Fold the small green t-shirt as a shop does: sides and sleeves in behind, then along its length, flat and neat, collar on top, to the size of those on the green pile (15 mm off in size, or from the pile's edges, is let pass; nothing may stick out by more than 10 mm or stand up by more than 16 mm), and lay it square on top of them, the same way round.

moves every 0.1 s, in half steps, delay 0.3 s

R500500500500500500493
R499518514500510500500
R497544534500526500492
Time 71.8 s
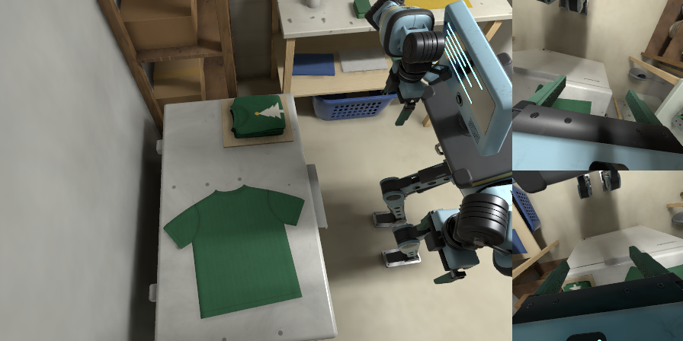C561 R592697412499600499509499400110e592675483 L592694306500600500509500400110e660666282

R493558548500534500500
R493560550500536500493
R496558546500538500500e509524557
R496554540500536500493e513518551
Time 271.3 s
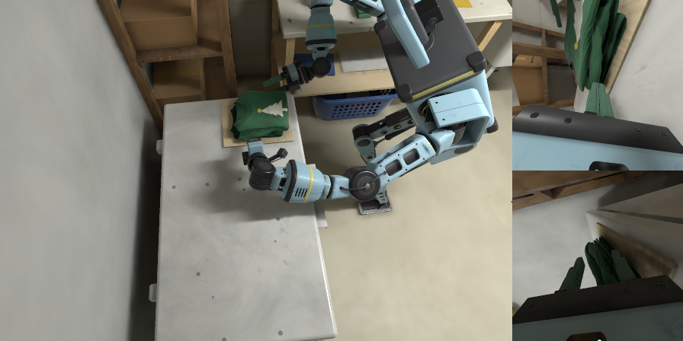C561 R501752478407528477528596503050e557692554 L488755422484547587509588454000e573742375

L497506516
L498502518e498498500
L498500518
L499498516
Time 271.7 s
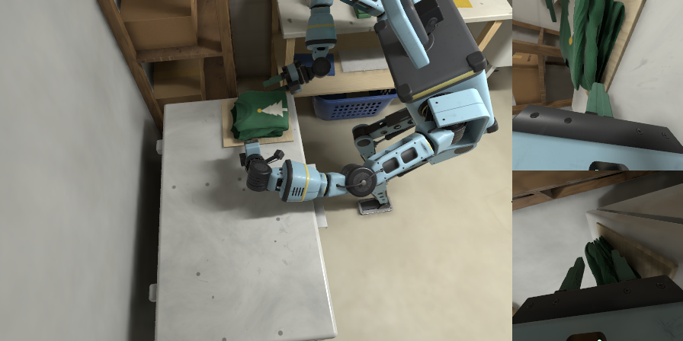C561 R501752478407528477528596503050e557692554 L486758424484547587509588454000e572743378

L499500516
L499496514
L499490510
L499486508
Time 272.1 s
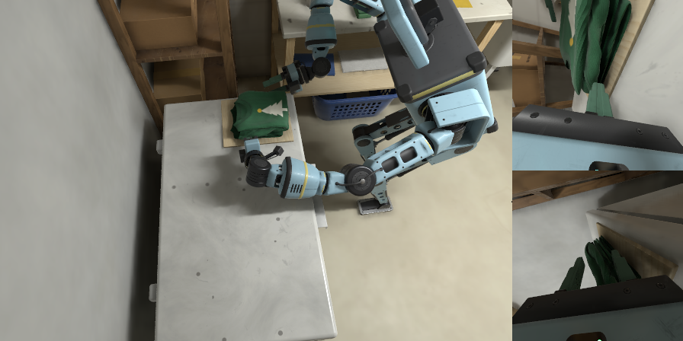C561 R501752478407528477528596503050e557692554 L486759428484547587509588454000e571743379

L499484506
L499482506
L499482506
L499484510
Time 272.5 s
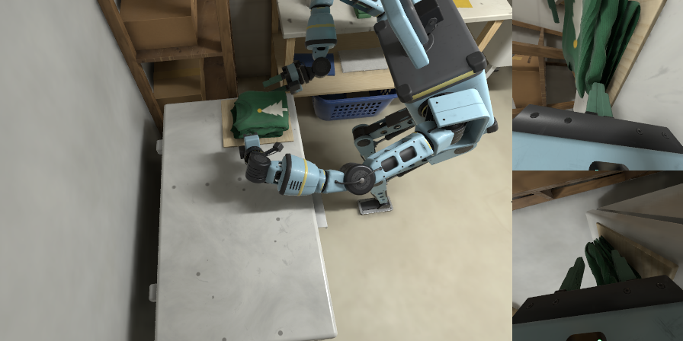C561 R501752478407528477528596503050e557692554 L485757430484547587509588454000e571742379

L499488516
L498494520
L498498524
L498500524
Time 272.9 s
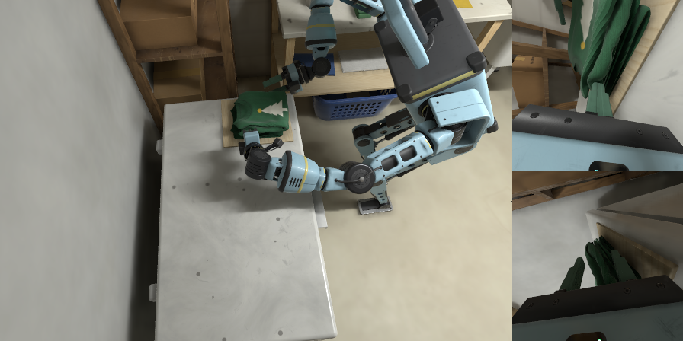C561 R501752478407528477528596503050e557692554 L485753431484547587509588454000e570741380

L498502522
L498504518
L499502512
hold
